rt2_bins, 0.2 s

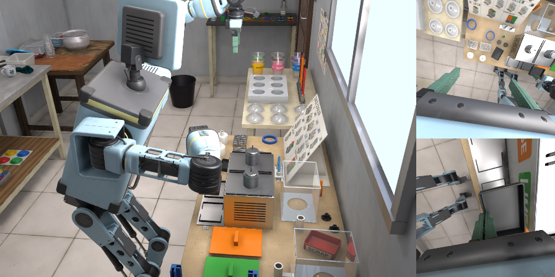R 314 -18 161, -1 -1 -100, 100 1 -1, 2. L 420 442 566, 0 0 -100, 0 -100 0, 110. Base. Camera 545 -1314 1109, -13 86 -50, 99 13 -3

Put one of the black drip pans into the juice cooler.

0 128 129 91 128 128 128 255 128 128 128 128 128 128 0 128 128 128
